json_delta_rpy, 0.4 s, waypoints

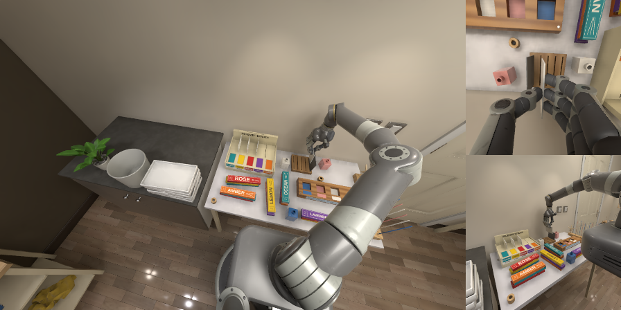R 741 -183 193, 0 0 -100, 0 100 0, 0, tips 0 -12 175, 30 9 178, 0 10 177, -30 9 178. Base. Camera 13 173 950, 59 14 -79, 22 -97 0

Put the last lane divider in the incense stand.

{"arm": {"position": {"x": -26.8, "y": 144.6, "z": 21.0}, "rotation": {"roll": 2.0, "pitch": -0.9, "yaw": -0.1}, "thumb": {"thumb_x": 0.0, "thumb_y": 9.8, "thumb_z": -4.3}, "index": {"index_x": 0.0, "index_y": -6.7, "index_z": -2.8}, "middle": {"middle_x": 0.0, "middle_y": -3.3, "middle_z": -1.1}, "ring": {"ring_x": 0.0, "ring_y": -5.3, "ring_z": -2.6}}}
